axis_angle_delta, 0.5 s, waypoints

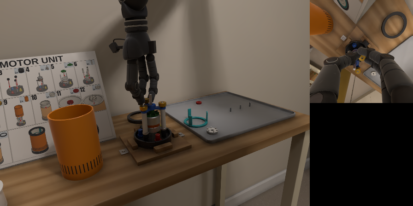R 587 -59 137, 0 -1 -100, 35 -94 1, 0, tips 0 -14 175, 15 -1 171, -15 19 178. Base. Camera 163 308 307, 68 -66 -32, -71 -70 -7

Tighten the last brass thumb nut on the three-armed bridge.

position: -0.1 -0.8 -0.1; rotation: 0.00 0.00 -1.00 54.4; gripper: 0.0; thumb: 0.0 0.4 -0.1; index: 0.0 1.1 0.4; middle: 0.0 -1.1 -0.4
base: 0.0 0.0 0.0
